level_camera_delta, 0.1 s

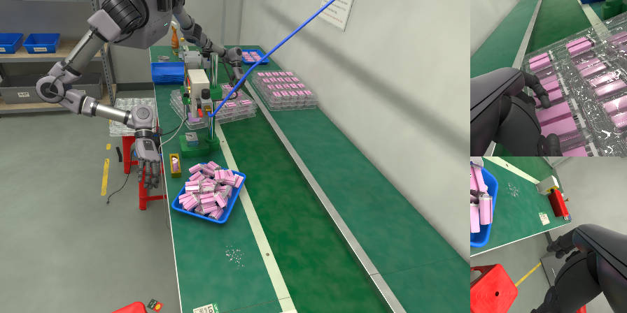R -263 740 793, -26 90 -36, 64 -12 -76, 96, tips 15 -12 123, 26 105 124, 5 106 125, -16 106 122, -40 102 103. L 58 827 1753, -23 97 -12, -58 -4 81, 22, tips 15 -20 108, 23 -71 109, 5 -43 68, -12 -41 61, -27 -39 55. Base. Camera 912, 5 61 79, 100 -8 0

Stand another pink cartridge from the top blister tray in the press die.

R500500500t500500500 L501479502500502498485t501494499i500505499m500499497r500499498l500499498
